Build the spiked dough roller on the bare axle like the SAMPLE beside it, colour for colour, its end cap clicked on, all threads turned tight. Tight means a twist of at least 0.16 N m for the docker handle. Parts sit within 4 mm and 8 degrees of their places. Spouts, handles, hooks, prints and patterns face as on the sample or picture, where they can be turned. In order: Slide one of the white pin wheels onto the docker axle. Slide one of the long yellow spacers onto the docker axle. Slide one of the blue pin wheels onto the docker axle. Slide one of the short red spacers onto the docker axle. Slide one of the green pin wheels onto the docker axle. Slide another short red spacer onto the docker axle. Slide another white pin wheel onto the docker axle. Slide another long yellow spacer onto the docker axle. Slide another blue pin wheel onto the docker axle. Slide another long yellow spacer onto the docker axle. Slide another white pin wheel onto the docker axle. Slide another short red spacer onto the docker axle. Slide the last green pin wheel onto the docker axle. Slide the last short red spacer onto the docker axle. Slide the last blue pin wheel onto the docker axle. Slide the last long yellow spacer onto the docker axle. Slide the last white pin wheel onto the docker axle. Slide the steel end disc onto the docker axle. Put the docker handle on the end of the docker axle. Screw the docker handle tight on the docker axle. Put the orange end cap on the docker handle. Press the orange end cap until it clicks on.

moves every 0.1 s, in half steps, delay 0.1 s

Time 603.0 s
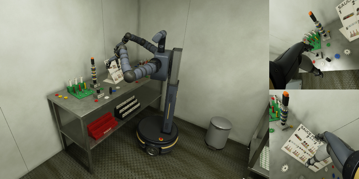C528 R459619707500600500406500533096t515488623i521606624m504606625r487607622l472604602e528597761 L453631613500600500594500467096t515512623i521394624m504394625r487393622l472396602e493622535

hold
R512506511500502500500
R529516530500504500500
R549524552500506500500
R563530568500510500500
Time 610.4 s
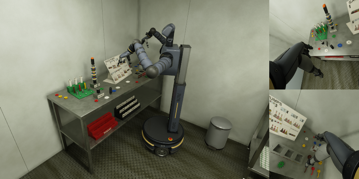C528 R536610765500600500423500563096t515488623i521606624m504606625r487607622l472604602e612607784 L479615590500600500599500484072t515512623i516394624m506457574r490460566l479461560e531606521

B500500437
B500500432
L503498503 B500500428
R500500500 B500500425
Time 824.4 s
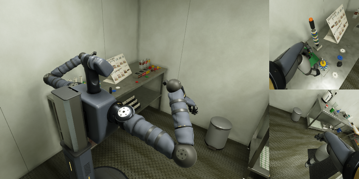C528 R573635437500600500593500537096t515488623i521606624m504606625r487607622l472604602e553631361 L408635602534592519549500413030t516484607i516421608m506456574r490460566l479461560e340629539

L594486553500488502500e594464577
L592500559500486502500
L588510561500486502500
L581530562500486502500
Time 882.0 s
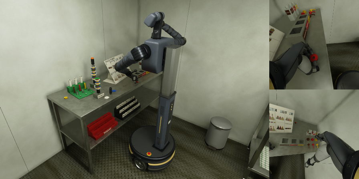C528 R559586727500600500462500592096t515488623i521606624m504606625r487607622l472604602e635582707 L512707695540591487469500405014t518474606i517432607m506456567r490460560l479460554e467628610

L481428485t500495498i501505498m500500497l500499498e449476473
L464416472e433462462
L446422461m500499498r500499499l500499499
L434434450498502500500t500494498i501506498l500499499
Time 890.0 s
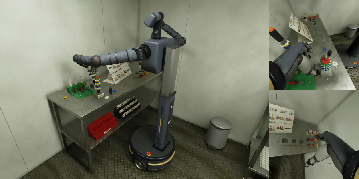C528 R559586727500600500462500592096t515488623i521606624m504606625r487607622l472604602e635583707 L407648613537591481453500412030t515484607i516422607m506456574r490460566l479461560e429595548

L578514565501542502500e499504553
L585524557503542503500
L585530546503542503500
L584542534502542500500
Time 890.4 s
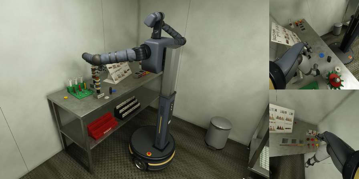C528 R559586727500600500462500592096t515488623i521606624m504606625r487607622l472604602e635582707 L423651627527592472428500431030t515484607i516421607m506456574r490460566l479461560e429597559

L582556525504542501500
L572568518504542501500
L561578511504542501500e515532545
L548588506504542501500e519534548
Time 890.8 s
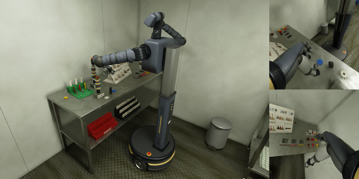C528 R559586727500600500462500592096t515488623i521606624m504606625r487607622l472604602e635583707 L440663633515593467409500458030t515484607i516421607m506456574r490460566l479461560e432603569

L532594504504542501500e526540552
L515598506504542501500e532542560
L504592509504540501500
L498568510502530500500
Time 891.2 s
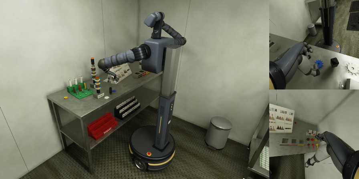C528 R559586727500600500462500592096t515488623i521606624m504606625r487607622l472604602e635582707 L448684634504594466401500489030t515484607i516421607m506456574r490460566l479461560e437612581

L494544507502520500500
L495526505502512500500
L498512501
hold
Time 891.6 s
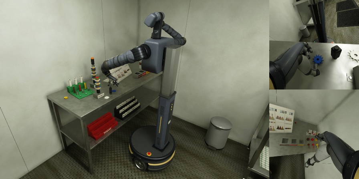C528 R559586727500600500462500592096t515488623i521606624m504606625r487607622l472604602e635583707 L447695636498594467400501507030t515484607i516421607m506456574r490460566l479461560e444617591

hold
L500500500
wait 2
L502516499500504500500
L507534498500506502500
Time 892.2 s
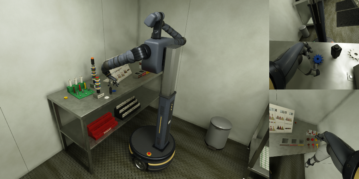C528 R559586727500600500462500592096t515488623i521606624m504606625r487607622l472604602e635583707 L447696636498594467400500507030t515484607i516421607m506456574r490460566l479461560e444618591

L507542498500506502500
L505540497502504500500
L502532499
L500522500
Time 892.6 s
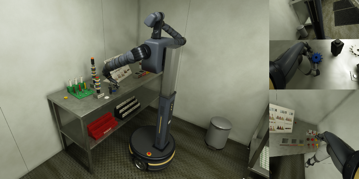C528 R559586727500600500462500592096t515488623i521606624m504606625r487607622l472604602e635583707 L448704636496595468401500511030t515484607i516421607m506456574r490460566l479461560e448622594

L500510500
hold
hold
hold
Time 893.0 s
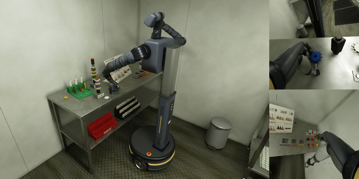C528 R559586727500600500462500592096t515488623i521606624m504606625r487607622l472604602e635583707 L448707636496595468401499511030t516484607i516421607m506456574r490460566l479461560e450623595

Lt500501500
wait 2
Lt501495499i501508500
Li501510500
Li501505500
Lt500497499i500503499
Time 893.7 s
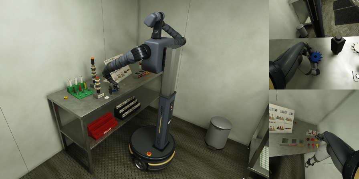C528 R559586727500600500462500592096t515488623i521606624m504606625r487607622l472604602e635583707 L448707635496595468401499511025t516481606i517427608m506456574r490460566l479461560e450623595

Lt501488497i502511495m500500498r500499498l500500498
Lt501480494i503519491m500500497r500500497
Lt502478493i504520490m500500497l501500497
L500502500t501477492i504521490m500500497r500500497l501499497
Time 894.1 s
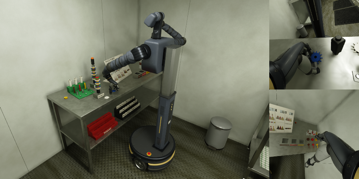C528 R559586727500600500462500592096t515488623i521606624m504606625r487607622l472604602e635583707 L448707635496595468401499511020t518478606i517430606m506456572r490460564l479461558e450623595

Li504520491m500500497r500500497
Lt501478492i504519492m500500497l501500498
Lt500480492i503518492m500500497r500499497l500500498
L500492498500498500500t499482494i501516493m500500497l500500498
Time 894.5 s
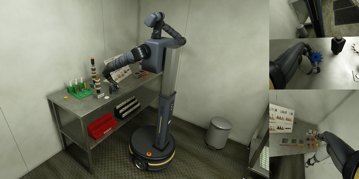C528 R559586727500600500462500592096t515488623i521606624m504606625r487607622l472604602e635583707 L448707636496595468401499511019t519478607i519431607m506456569r490460561l479460555e450623595

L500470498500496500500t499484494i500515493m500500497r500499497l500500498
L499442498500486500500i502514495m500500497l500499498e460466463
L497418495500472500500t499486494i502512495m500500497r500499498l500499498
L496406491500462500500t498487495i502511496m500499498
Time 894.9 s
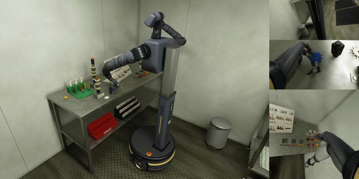C528 R559586727500600500462500592096t515488623i521606624m504606625r487607622l472604602e635582707 L448700636497595468400499506019t520477607i517431607m506456565r490459558l479460553e445619590

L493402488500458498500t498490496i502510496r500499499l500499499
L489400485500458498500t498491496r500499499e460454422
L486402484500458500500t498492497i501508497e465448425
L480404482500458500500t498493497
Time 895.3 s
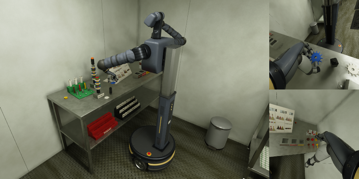C528 R559586727500600500462500592096t515488623i521606624m504606625r487607622l472604602e635582707 L447679633507595469403499476019t519477607i517431608m506455563r490458556l478459551e434610573

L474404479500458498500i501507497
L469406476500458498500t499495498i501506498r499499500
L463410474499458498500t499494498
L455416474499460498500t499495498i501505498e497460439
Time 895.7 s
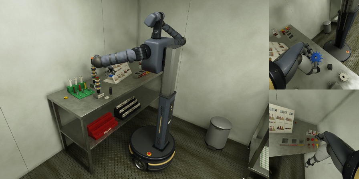C528 R559586727500600500462500592096t515488623i521606624m504606625r487607622l472604602e635582707 L441657629516595473416499446019t519477607i517431608m506455563r490457556l478458551e430600557

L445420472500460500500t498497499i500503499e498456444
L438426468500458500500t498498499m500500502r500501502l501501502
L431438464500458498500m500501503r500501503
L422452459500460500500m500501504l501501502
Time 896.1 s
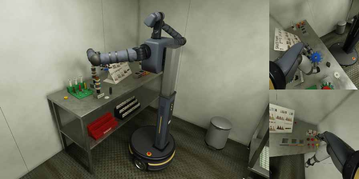C528 R559586727500600500462500592096t515488623i521606624m504606625r487607622l472604602e635583707 L430639623524595480437499422019t518477607i517431608m506455563r490457557l478459552e430591543

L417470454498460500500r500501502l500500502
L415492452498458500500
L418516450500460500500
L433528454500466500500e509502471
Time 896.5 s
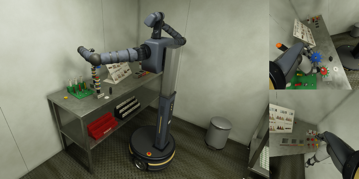C528 R559586727500600500462500592096t515488623i521606624m504606625r487607622l472604602e635583707 L412632613530595488465499406019t518477607i517431608m506456567r490459560l478459554e432589534

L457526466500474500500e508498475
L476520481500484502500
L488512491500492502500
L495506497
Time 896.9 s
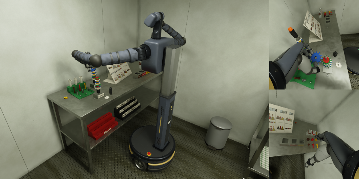C528 R559586727500600500462500592096t515488623i521606624m504606625r487607622l472604602e635583707 L401637606532595495485500401019t518477607i517431608m506456567r490459560l478459555e433589528

hold
L500500500500500500500
hold
hold
hold
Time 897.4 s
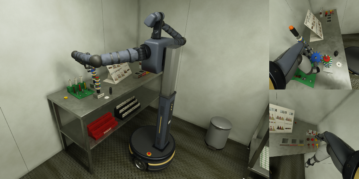C528 R559586727500600500462500592096t515488623i521606624m504606625r487607622l472604602e635583707 L401638605532595495486500401019t518477607i517431608m506456567r490459560l478459555e433589528

hold
L523500498497500503500
L544500497493498504500
L549500496492498506500
L544502497493498504500
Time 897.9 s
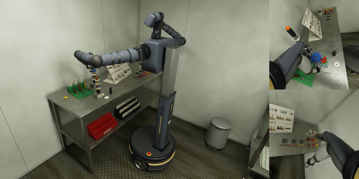C528 R559586727500600500462500592096t515488623i521606624m504606625r487607622l472604602e635583707 L406638605530595492487496401019t517477607i517431608m506456567r490459560l478459555e435589525

L527508499
L508516500498500501500
L500522500
L500524500
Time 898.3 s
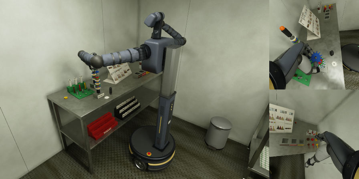C528 R559586727500600500462500592096t515488623i521606624m504606625r487607622l472604602e635583707 L411641604528596489488492401019t517477607i517431608m506456567r490459560l478459555e436588521

L500526500
L502524500
L500514500
hold
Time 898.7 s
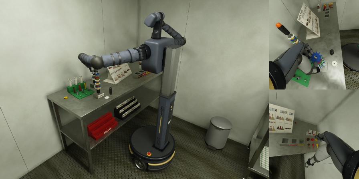C528 R559586727500600500462500592096t515488623i521606624m504606625r487607622l472604602e635583707 L411646604528595489488492401019t517477607i517431608m506456567r490459560l478459555e436590522

L500500500
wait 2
L500516500
L500532500
L500532500
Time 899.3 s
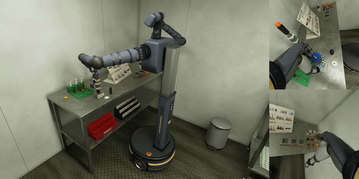C528 R559586727500600500462500592096t515488623i521606624m504606625r487607622l472604602e635583707 L411648604528596489488492401019t517477607i517431608m506456567r490459560l478459555e436591522

L500522500
L500512500
hold
Lt500497499
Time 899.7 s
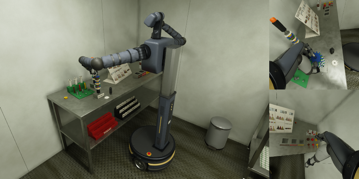C528 R559586727500600500462500592096t515488623i521606624m504606625r487607622l472604602e635583707 L411653604528595489488492401019t518477607i517430608m506456567r490459560l478459555e436593522

Lm500500499r500499499l501500499
Lt499497499
Lt499498499i500503499m500499500l501500500
Lt499501499i500499499m500500503r500501503l500500502
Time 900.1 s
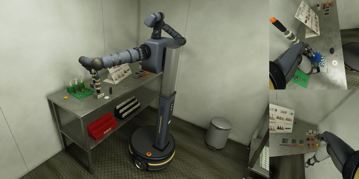C528 R559586727500600500462500592096t515488623i521606624m504606625r487607622l472604602e635583707 L411653604528595489488492401019t518477607i517430608m506456566r490458559l478459554e436593522

Lt497505501i499495500m500500506r500502504
Lt498506501i499493500m500500506r500501503l501502504
Lt498505500i499493500m500500505r500500502l501502503
Lt500502499i500497500r500500502l501501503
